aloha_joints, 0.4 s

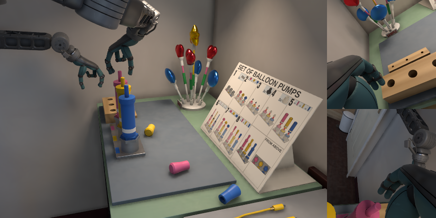R joints 64 4 -87 70 102 -76 -84, 404 121 1011, 1 0 -100, -80 59 0, 61, tips 15 9 124, 24 84 126, 6 84 125, -10 40 66. L joints -44 15 12 126 11 -48 13, 297 354 895, -1 -1 -100, -98 -18 1, 61, tips 15 -9 125, 23 -84 126, 6 -85 126, -10 -40 66. Torso joints 531. Base. Camera 280 -912 1285, 25 89 -38, 96 -27 -1
[-0.760, 0.258, 0.204, 2.193, 0.196, -0.834, 0.229, 0.63, 0.015, -0.009, 0.125, 0.023, -0.084, 0.126, 0.006, -0.085, 0.126, -0.010, -0.040, 0.066, 1.118, 0.063, -1.512, 1.217, 1.780, -1.324, -1.464, 0.63, 0.015, 0.009, 0.124, 0.024, 0.084, 0.126, 0.006, 0.084, 0.125, -0.010, 0.040, 0.066, 0.531, 0.000, 0.000, 0.000]

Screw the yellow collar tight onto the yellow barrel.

[-0.760, 0.258, 0.204, 2.194, 0.195, -0.835, 0.229, 0.63, 0.015, -0.008, 0.125, 0.023, -0.085, 0.126, 0.006, -0.084, 0.126, -0.010, -0.040, 0.066, 1.156, 0.075, -1.512, 1.253, 1.809, -1.335, -1.434, 0.64, 0.015, 0.009, 0.124, 0.024, 0.085, 0.126, 0.006, 0.084, 0.125, -0.010, 0.040, 0.066, 0.531, 0.000, 0.000, 0.000]
